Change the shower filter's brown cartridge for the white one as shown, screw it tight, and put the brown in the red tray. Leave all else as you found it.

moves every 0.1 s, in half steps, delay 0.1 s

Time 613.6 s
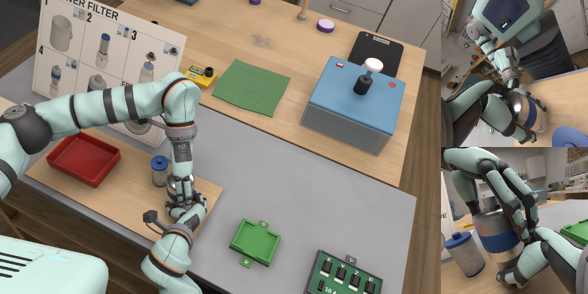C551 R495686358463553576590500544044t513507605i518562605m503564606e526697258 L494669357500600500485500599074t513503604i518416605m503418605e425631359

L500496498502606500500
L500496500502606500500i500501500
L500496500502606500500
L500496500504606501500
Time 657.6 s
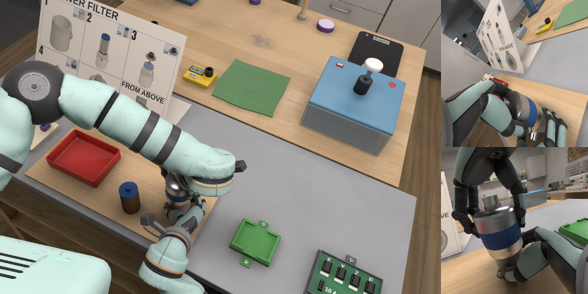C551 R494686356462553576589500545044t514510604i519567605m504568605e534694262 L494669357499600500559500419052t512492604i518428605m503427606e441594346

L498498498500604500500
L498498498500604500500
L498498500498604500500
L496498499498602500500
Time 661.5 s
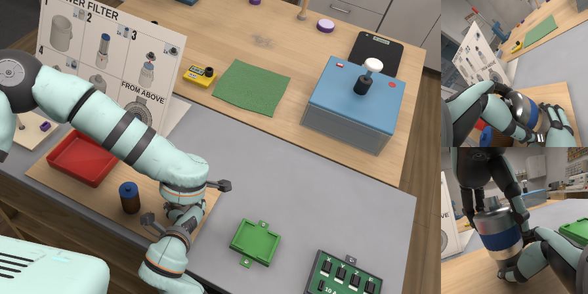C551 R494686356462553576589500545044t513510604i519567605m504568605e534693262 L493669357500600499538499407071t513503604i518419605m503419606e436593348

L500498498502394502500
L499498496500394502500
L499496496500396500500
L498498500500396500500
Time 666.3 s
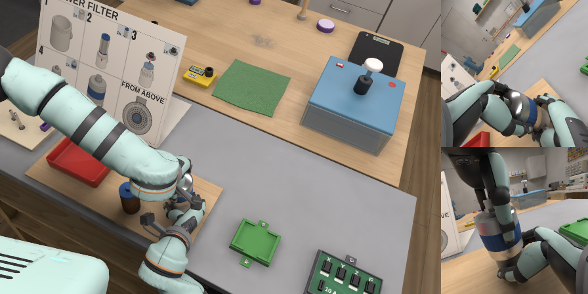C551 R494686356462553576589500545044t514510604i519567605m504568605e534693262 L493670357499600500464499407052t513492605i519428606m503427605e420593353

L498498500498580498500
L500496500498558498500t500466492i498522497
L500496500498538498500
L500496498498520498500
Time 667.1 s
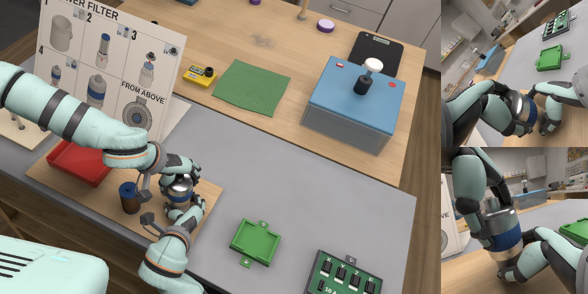C551 R494686356462553576590500545044t514510604i519567605m504568605e534693262 L493670357500600500412500452052t513492605i518428606m503427605e404598355

L500498498500490500500t500501500i500499500m500499500
L500496498500484500500t500501500i500499500
L500498498500468500500t500501500i499498500m500498500
L498498498500450500500t500501500i499498500m500498500
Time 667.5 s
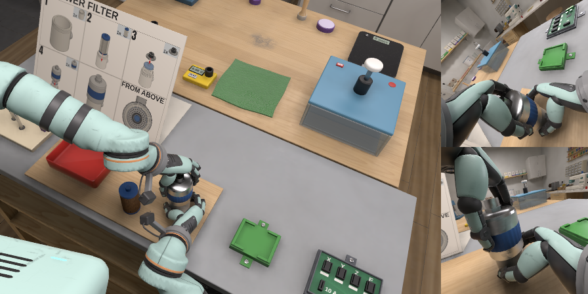C551 R494686356462553576589500545044t514511604i519567605m504568605e534693262 L493670357500600500416500446056t513495605i519426606m503426605e406597355

L501498496500424500500t501506500i499494500m500494500
L500496498500402500500t500509500i500491500m500492500
L500496498502394500500t500506500i500494500m500495500
L503498497502392502500i500499500m500499500
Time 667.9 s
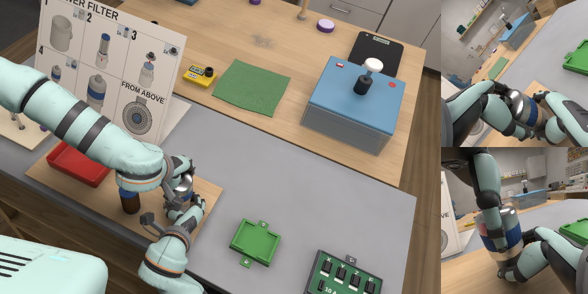C551 R494686356462553576589500545044t514511604i519567605m504568605e534693262 L493670357500600499458499409068t513500605i518419606m503420606e417595354

L503498497502392502500t500499500i500503500
L501496496502392500500
L499496496500392500500
L498498498500392502500
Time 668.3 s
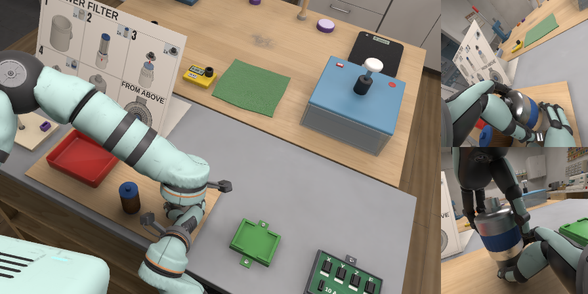C551 R494686356462553576589500545044t514511604i519567605m504568605e534693262 L493669357501600500548499412070t513502605i518420606m503419605e440595347

L500498498500394502500
L501498496500394500500
L500498498502394500500
L498498500500394500500
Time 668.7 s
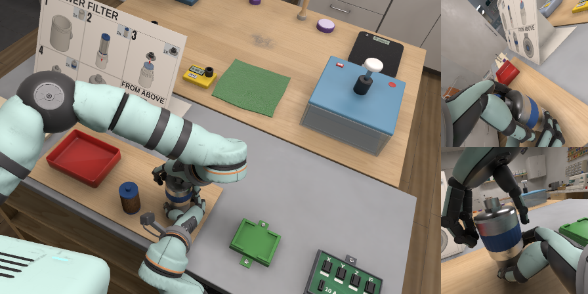C551 R494686356462553576589500545044t514510604i519567605m504568605e534693262 L493669357501600499595499467070t513502605i518420606m503419605e447600345

L498498498500394500500e503550515
L498498500500396500500
L498500500500396500500
L498500498500394500500
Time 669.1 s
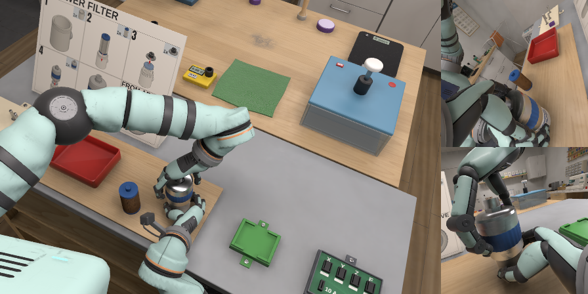C551 R494686356462553576589500545044t514510604i519567605m504568605e534693262 L493669357500600500588500548070t513502605i518420606m503419605e447609348

L498498498500394500500
L498498500500394498500
L498498500500394498500e413578532
L498498498500394498500
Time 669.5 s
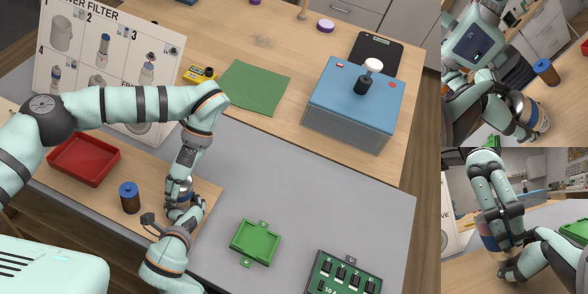C551 R494686356462553576589500545044t514510604i519567605m504568605e534693262 L493670357499600501524499597070t513502605i518420606m503419606e434622356

L498498500500392498500
L500496498501394496500
L500496498501406496500
L500496498501422496500e448546493
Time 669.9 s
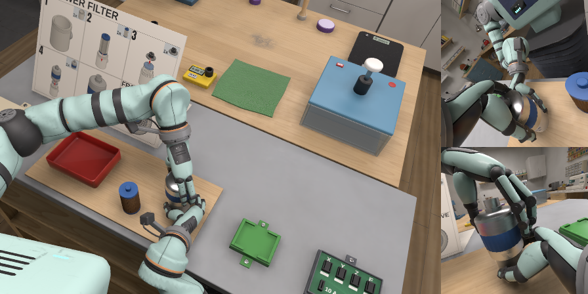C551 R494686356462553576589500545044t514511604i519567605m504568605e534694262 L493670357499600501445499584070t513502605i518420606m503419606e415638360

L500496498500442498500
L501498496500462498500
L503498497500482498500
hold
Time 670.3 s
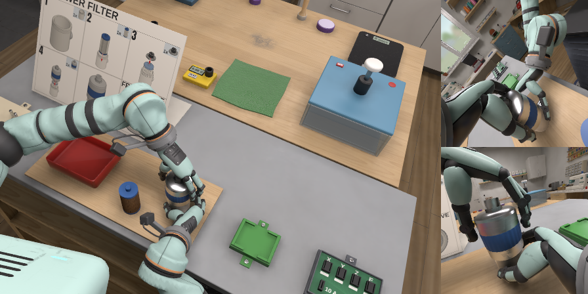C551 R494686356462553576589500545044t514511604i519567605m504568605e534694262 L493670357500600501413499550070t513502605i518420606m503419606e406645358

hold
hold
L498498498500504500500t500495500i500504500m500505500
L498498500500510500500t500490500i500510500m500511500
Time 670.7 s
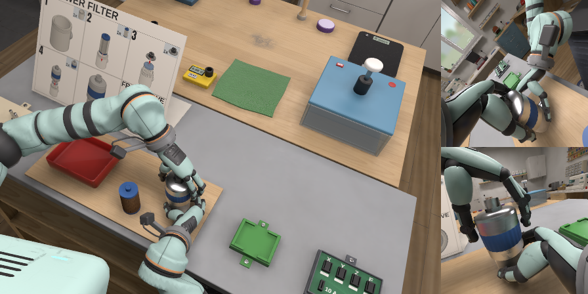C551 R494686356462553576589500545044t514511604i519567605m504568605e534694262 L493670357500600500412500548069t513502605i518420606m503419606e405646358

L500496500500522500500t500489500i500511500m500512500
L502498498500540500500t500490500i500510500m500510500
L500498498500570502500t500494500i500503500m500501499
L500498500502598502500t500481499i499510500m500504499
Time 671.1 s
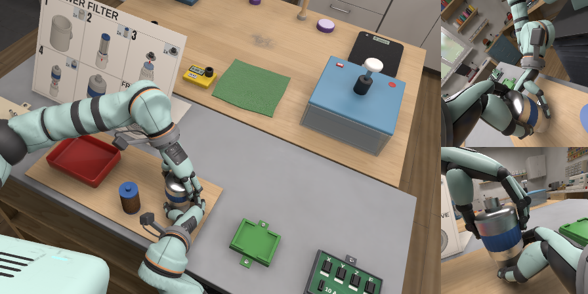C551 R494686356462553576589500545044t514511604i519567605m504568605e534694262 L493670357500600500428500569054t514495605i518427606m503428606e408643359

L500498500500610500500t501469495i499518498m501509498
L500498498500612498500t501469494i499520498m501511498
L501498496502614498500t501468493i500523497m501514498
L501498496502612500500
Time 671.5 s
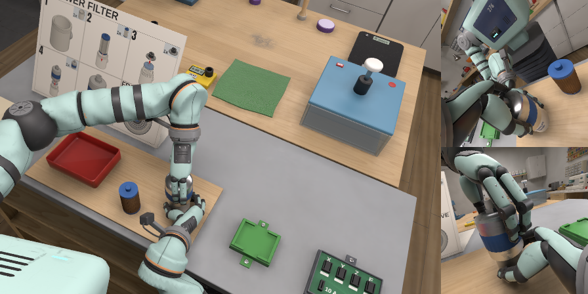C551 R494686356462553576590500545044t514510604i519567605m504568605e534694262 L493670357501600500514500599052t514492605i518427606m503427605e431625357

L501498496502612502500
L500496498502614500500
L500496498502614500500
L498498498502612500500
